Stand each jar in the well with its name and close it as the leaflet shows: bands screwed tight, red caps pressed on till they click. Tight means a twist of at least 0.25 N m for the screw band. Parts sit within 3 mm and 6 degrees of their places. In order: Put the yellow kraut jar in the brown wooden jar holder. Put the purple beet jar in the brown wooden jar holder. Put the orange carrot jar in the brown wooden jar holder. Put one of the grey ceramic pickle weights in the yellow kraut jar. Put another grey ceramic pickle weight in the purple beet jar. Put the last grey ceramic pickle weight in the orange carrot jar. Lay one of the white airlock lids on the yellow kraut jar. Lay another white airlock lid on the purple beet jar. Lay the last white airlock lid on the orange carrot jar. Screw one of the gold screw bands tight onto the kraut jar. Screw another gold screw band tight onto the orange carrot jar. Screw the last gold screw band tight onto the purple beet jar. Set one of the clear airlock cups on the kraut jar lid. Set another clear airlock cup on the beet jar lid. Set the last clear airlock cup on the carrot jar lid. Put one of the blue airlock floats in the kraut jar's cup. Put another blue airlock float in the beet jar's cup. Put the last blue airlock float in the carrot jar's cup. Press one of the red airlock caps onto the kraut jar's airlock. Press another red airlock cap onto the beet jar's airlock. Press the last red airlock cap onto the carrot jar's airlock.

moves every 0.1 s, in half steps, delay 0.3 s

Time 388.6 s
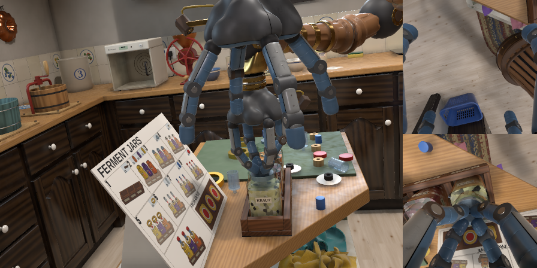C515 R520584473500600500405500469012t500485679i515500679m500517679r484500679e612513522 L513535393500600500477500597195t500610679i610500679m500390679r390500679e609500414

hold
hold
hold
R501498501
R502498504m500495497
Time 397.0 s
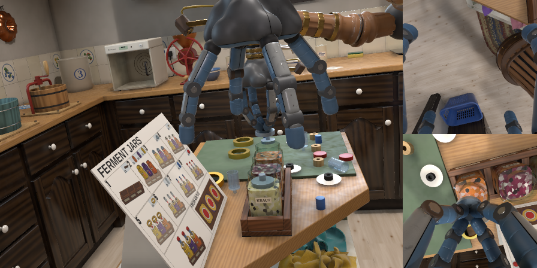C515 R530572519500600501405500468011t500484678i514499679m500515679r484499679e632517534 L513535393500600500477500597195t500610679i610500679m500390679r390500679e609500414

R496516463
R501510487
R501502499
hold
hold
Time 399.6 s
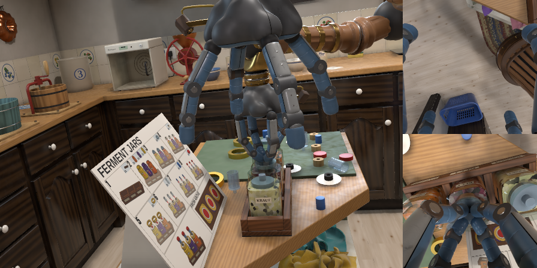C515 R525585497500600500405500468012t500484679i515500680m500516680r483499679e625516530 L513535393500600500477500597195t500610679i610500679m500390679r390500679e609500414

Rt500499500i502500500m500501500r499500500
hold
hold
Rr499500500
Rt500501500
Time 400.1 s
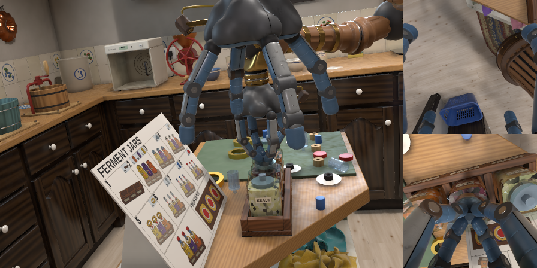C515 R525585497500600500405500468015t500482679i517500680m500517680r482499679e625516530 L513535393500600500477500597195t500610679i610500679m500390679r390500679e609500414

hold
R501496501
R501484501
R503472500m500501500
R503478500i502500499
Rt500499500i501500499m500501499
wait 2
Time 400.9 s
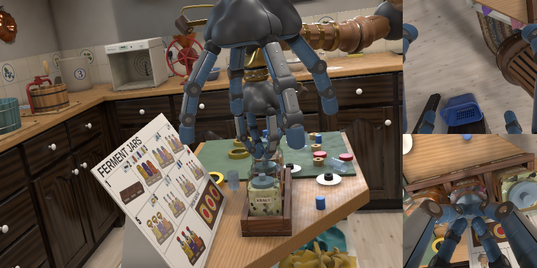C515 R525582497500600500405500468015t500483679i517500680m500517680r482499679e625516530 L513535393500600500477500597195t500610679i610500679m500390679r390500679e609500414

R505496515t500497500i502500500m500503500r498501499
R507490534t500492500i508500500m500508500r492501499
R512474560t500490500i510500500m500510500r490501500
R516460583
R518460601
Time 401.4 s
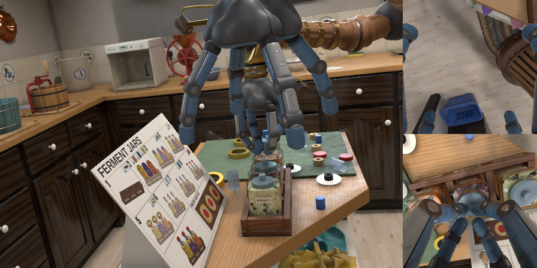C515 R526581499500600500405500468019t500481679i519500679m500519679r481500679e625516530 L513535393500600500477500597195t500610679i610500679m500390679r390500679e609500414

R520468611
R520484617
R520498617
R520510617
R521518618501500501500
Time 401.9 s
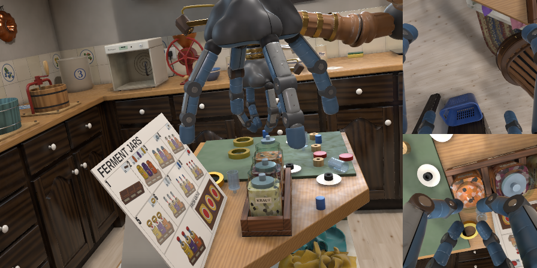C515 R530572525500600499405499468037t500472679i528500679m500528679r472500679e633517534 L513535393500600500477500597195t500610679i610500679m500390679r390500679e609500414

R521522618
R520526617
R520530614
R518534613503500500500
R518536613
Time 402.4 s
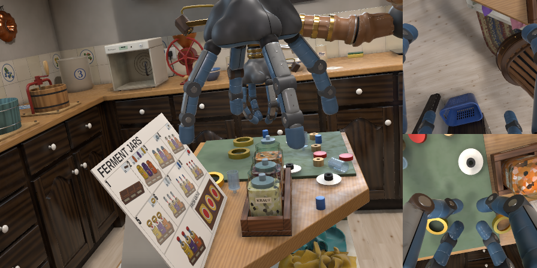C515 R535576558499600499405499468037t500472679i528500679m500528679r472500679e637517537 L513535393500600500477500597195t500610679i610500679m500390679r390500679e609500414

R520536611
R520538611
R520540611
R518542610
R518544607
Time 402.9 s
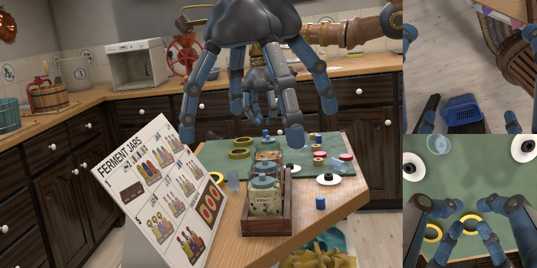C515 R540587590500600499405500468037t500472679i528500679m500528679r472500679e633517540 L513535393500600500477500597195t500610679i610500679m500390679r390500679e609500414

R516544600
R514544584
R511536556
R507526528
R502512510
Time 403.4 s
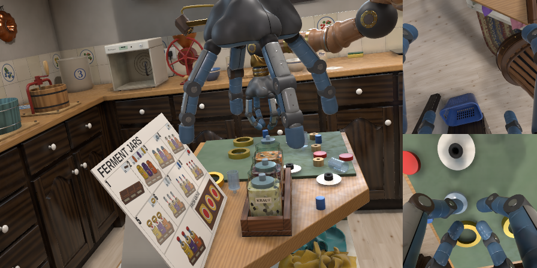C515 R545600619500600498405499468037t500472679i528500679m500528679r472500679e620515546 L513535394500600500477500597195t500610679i610500679m500390679r390500679e609500414

hold
hold
hold
hold
hold
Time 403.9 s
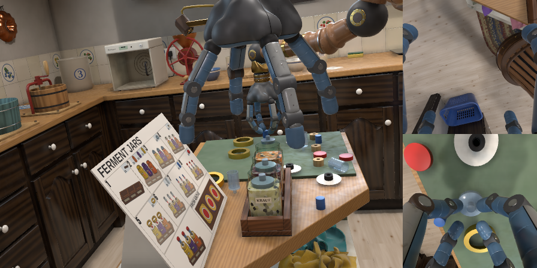C515 R545605625500600500405500468037t500472679i528500679m500528679r472500679e615513550 L513535393500600500477500597195t500610679i610500679m500390679r390500679e609500414

hold
R503498497
hold
R503496497
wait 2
R503514497t500504500i495500500m500495500r506500500
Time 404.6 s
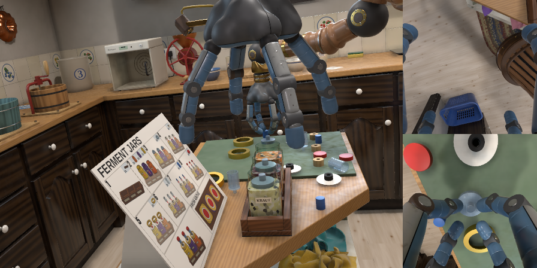C515 R545605625500600500405500468037t500472679i528500679m500528679r472500679e615513550 L513535394500600500477500597195t500610679i610500679m500390679r390500679e609500414

R503528497
R503528497t500504500i494500500
R501518499500500500500t500504501i494500500m500495500r506500500
R501508499t500504500i494500499m500495500r506500499
Rt500505500i494500500m500495500r506500500
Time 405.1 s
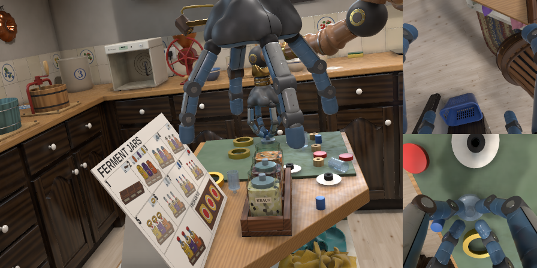C515 R546609625500600500405500468030t500475679i525500679m500525679r476500679e614513550 L513535394500600500477500597195t500610679i610500679m500390679r390500679e609500414

Rt500506500i494500500m500494500r506500500
Rt500505500i495500500m500494500r505500500
Rt500505500i494500500m500494500r502500500
Rt500506500i499500499m500496500r500500499
Rt500503498i495500497m500495497r506500497
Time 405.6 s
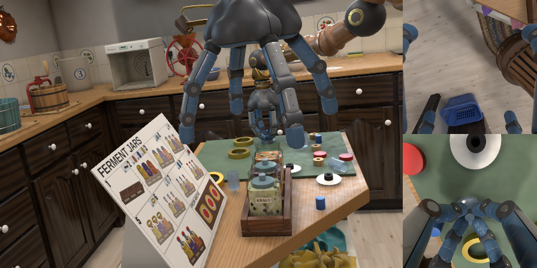C515 R545611625500600500405500468016t500482679i517500680m500518679r483500680e614513551 L513535394500600500477500597195t500610679i610500679m500390679r390500679e609500414

R503496500t500505496i490500494m500491494r512500494
R501486499t500508494i486500492m500486491r516500492
R500472494r514500493
R498458473m499488493
R497448445
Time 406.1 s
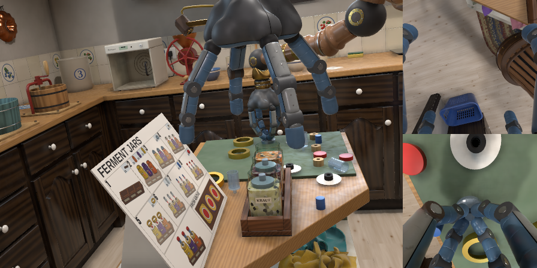C515 R546611625500600500405500468012t500484679i516500679m500516679r485500679e614513551 L513535394500600500477500597195t500610679i610500679m500390679r390500679e609500414

R493446420
R489448403
R488452396
R488456396
R486456394
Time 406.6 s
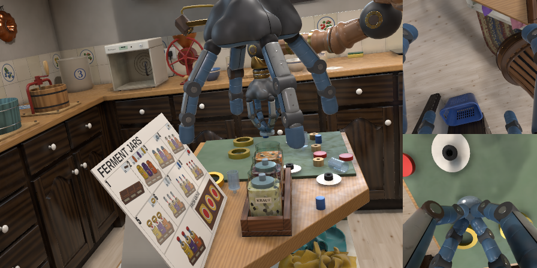C515 R543598611500600500405500468011t500485679i515500679m500515679r485500679e622515545 L513535393500600500477500597195t500610679i610500679m500390679r390500679e609500414

R488456393
R486458392
R488460390
R488462390
R488464390
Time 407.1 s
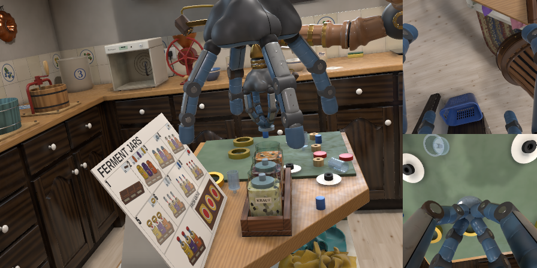C515 R539586582500600501405500468011t500485679i515500679m500515679r485500679e635517539 L513535394500600500477500597195t500610679i610500679m500390679r390500679e609500414

R486468389
R486472389
R486478389
R486486389
R486496394
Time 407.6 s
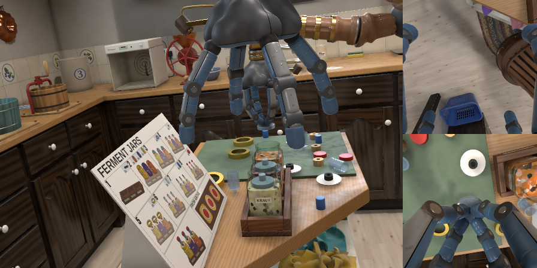C515 R535577552500600501405500468011t500485679i515500679m500515679r485500679e639517537 L513535393500600500477500597195t500610679i610500679m500390679r390500679e609500414

R488504407
R493510437
R497514468
R501508487
hold
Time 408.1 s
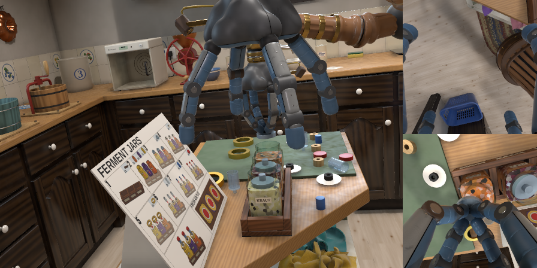C515 R531575524500600501405500468011t500485679i515500679m500515679r485500679e635517535 L513535393500600500477500597195t500610679i610500679m500390679r390500679e609500415

hold
hold
hold
hold
R503508500500498500500t500507496i490500495m501491495r511501494
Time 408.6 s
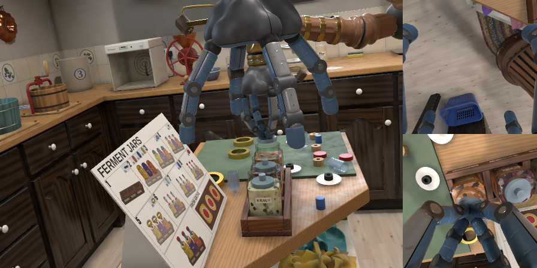C515 R531577521500600500405500468011t500485679i515500679m500515679r485500679e634517534 L513535393500600500477500597195t500610679i610500679m500390679r390500679e609500414

R504516498t500506497i491500496m501492496r509501495
R504522498t500505497i492500496m500493496
R503526500t500504498i493500497m500493497r507500497
R503526500m500494497
R503520500i494500497
R503510500t500504498r507500497
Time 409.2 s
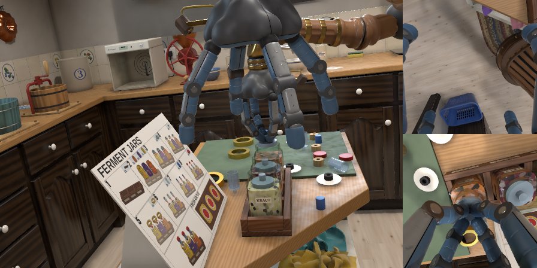C515 R531580521500600500406500467012t500484679i516500679m501516679r485500679e635517534 L513535393500600500477500597195t500610679i610500679m500390679r390500679e609500414

Rm500494497
Rt500503498r506500497
Rm500495497
R503500500t500503499i496500498m500496498r505500498
Rt500501499i499500499m500499499r502500499
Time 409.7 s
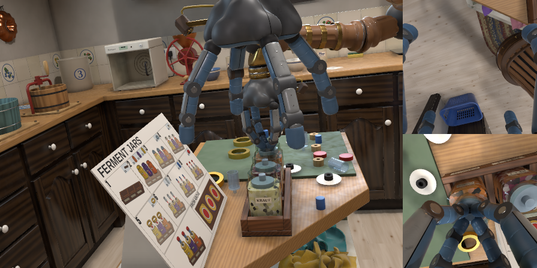C515 R531585521500600500406500467012t500484679i516500679m501516679r485500680e635517534 L513535393500600500477500597195t500610679i610500679m500390679r390500679e609500414

R501498501t500499500i501500500m500501500r499500500
Ri501500500m500501500r499500500
Rt500498500i502500500m500502500r498500500
hold
Rr498500500
Rt500501500
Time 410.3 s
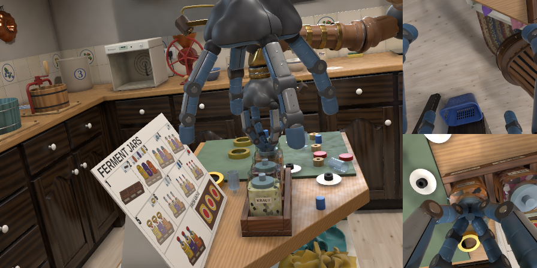C515 R531585521500600500406500467015t500483679i517499680m501517680r484500680e635517535 L513535393500600500477500597195t500610679i610500679m500390679r390500679e609500414

Rt500501500r498500500
hold
R501496499
R501484499r498500501
R503472500
R503478500r499500500
Ri500500499r500500499
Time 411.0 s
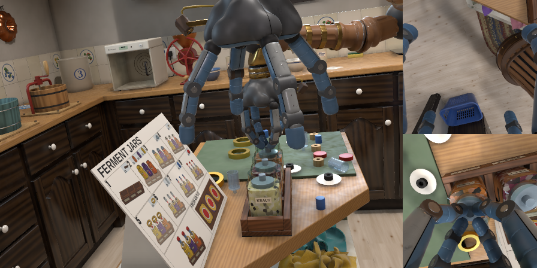C515 R531585521500600500406500467017t500482679i519499680m501518679r482500679e635517535 L513535393500600500477500597195t500610679i610500679m500390679r390500679e609500414

Rr501500499
Rm499500499
R503498503t500497500i502501500m499502500r498500500
R507494510t500491500i508501500m499508500r492500500
R514488524500502500500t500486500i513500500m500513500r487500500
R526482546500504500500t500487500i513500500m500513500r487500500
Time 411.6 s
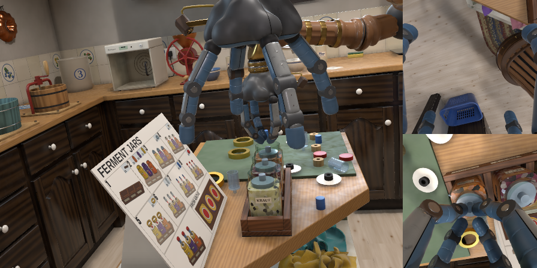C515 R531581521500600500406500467017t500482679i518499679m501519679r481500679e635517534 L513535393500600500477500597195t500610679i610500679m500390679r390500679e609500414

R536480564500506500500t500492500
R545504572500506500500
R548536572
R545568558
R540586540501496501500
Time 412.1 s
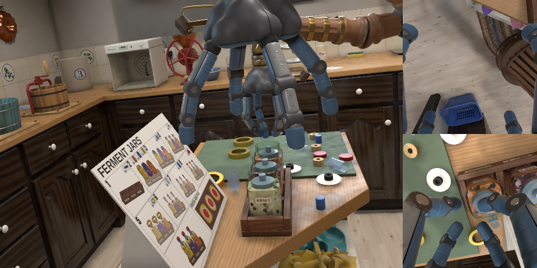C515 R536578531500600500405500470045t500467679i531500678m500532679r469500679e640517536 L513535393500600500477500597195t500610679i610500679m500390679r390500679e609500414

R535588524501494501500
R527580515501494501500
R517558508
R510534504
R504514501
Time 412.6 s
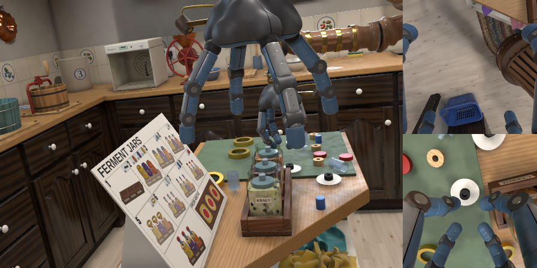C515 R547596545500600499405500468047t500467679i533500679m500533679r467500679e651517538 L513535393500600500477500597195t500610679i610500679m500390679r390500679e609500414

R503504500500500500500
hold
hold
R504514498t500503500i498500500m500497500r503500500
R506530497t500505500i496500500m500495500r505500500
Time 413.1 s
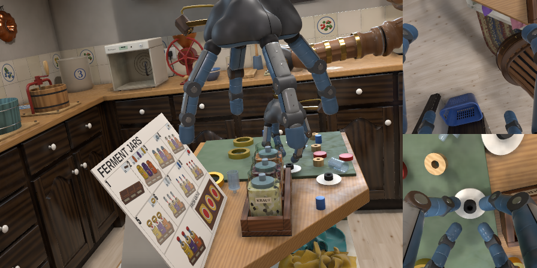C515 R549606546500600500406500467047t500467679i533500679m500533679r467500679e652517538 L513535393500600500477500597195t500610679i610500679m500390679r390500679e609500414

R503528497t500505500i496500500m500495500
R501520499t500505500i495500500m500494500r505500500
Rt500505500i495500500m500494500r505500500
R503500500t500505500i495500500m500494500r505500500
Rt500505500i495500500m500494500r505500500
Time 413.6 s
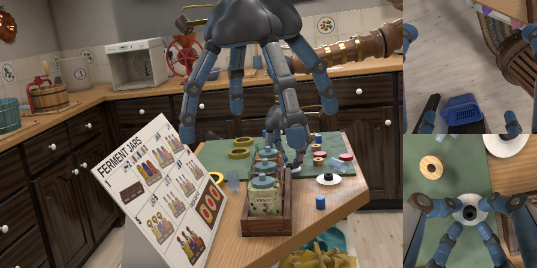C515 R549611546500600500406500467039t500471679i530500679m500530679r470500679e651517538 L513535393500600500477500597195t500610679i610500679m500390679r390500679e609500414

Rt500505500i495500500m500494500r506500500
Rt500505500i495500500m500494500r506500500
Rt500505500i495500500m500494500r506500500
Rt500501500i495500500m500498499r501500499
R501498499t500500499i495500500
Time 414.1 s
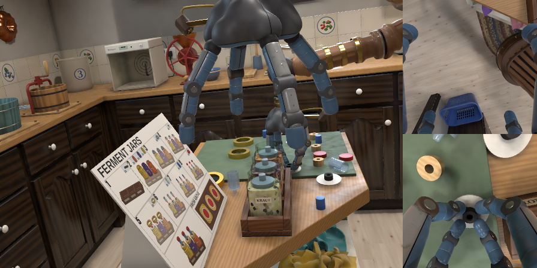C515 R549612546500600500406500467024t500478679i524500679m500522679r477500679e651517538 L513535393500600500477500597195t500610679i610500679m500390679r390500679e609500414

R501486499t500504498i497500498m500494497r505500497
R501468499t500508496i493500495m500488494r512500495
R507438493t500510496i490500494m500485494r514500494
R511414483i489500494m500485493r514500494
R510400468r513500494
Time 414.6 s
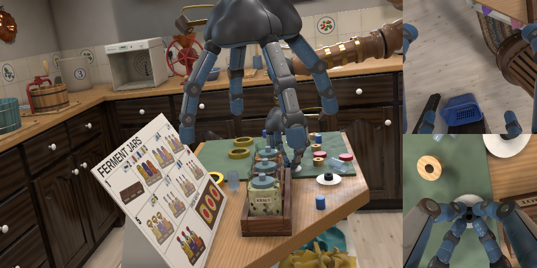C515 R549611546500600500406500467021t500480679i519500680m500520680r479500679e651517538 L513535393500600500477500597195t500610679i610500679m500390679r390500679e609500414

R505396456t500510495i488500494m499484492r514500493
R498404438500502497500t500511494i486500493m499483491r516500492
R487418423t500512493i486500492r516500491
R474436410m499483490
R464452401t500511494
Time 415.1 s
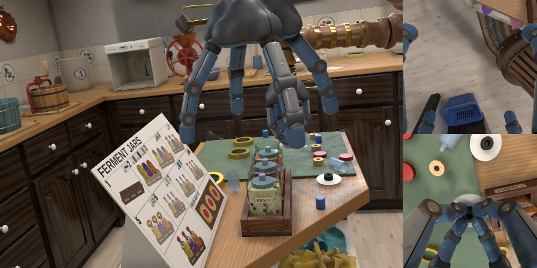C515 R551588539499600500406499467018t500481679i519500678m500518680r481500679e656516538 L513535393500600500477500597195t500610679i610500679m500390679r390500679e609500414

R457468394m499482490
R452482393
R450494396499498501500
R448502397
R447508399
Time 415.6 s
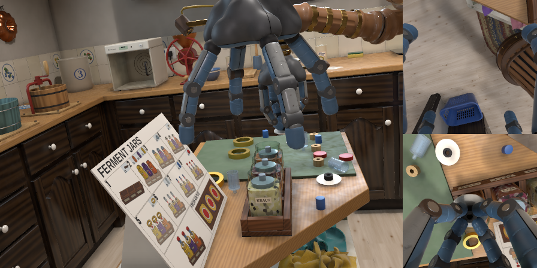C515 R543572514500600500405500468017t500481679i519500678m500518680r481500679e644517535 L513535393500600500477500597195t500610679i610500679m500390679r390500679e609500414

R445512400
R450516407497498500500
R455518420
R468520446
R486516471
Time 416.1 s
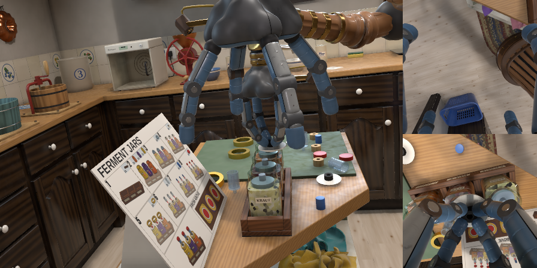C515 R528573486500600501405500468017t500481679i519500678m500518680r481500679e623515528 L513535393500600500477500597195t500610679i610500679m500390679r390500679e609500415

R498508490
R501502499t500510495i489500494m499485492r514499493
Rt500508496i491500495m499487493r512499494
hold
Rr512500494
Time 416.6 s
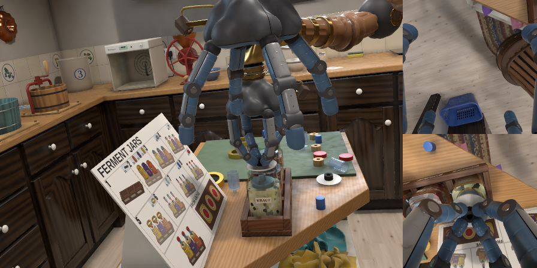C515 R520578472500600500406501467017t500481679i519500678m500518680r481500679e612513523 L513535393500600500477500597195t500610679i610500679m500390679r390500679e609500415

Rt500509496
R503498503
hold
hold
R501500501
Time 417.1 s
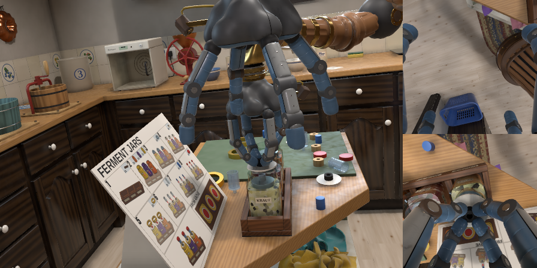C515 R520578472500600500406500467018t500481679i519500678m500518680r481500679e612513523 L513535393500600500477500597195t500610679i610500679m500390679r390500679e609500414

hold
R501498501
R501500501
R499508501
R497514500501498499500
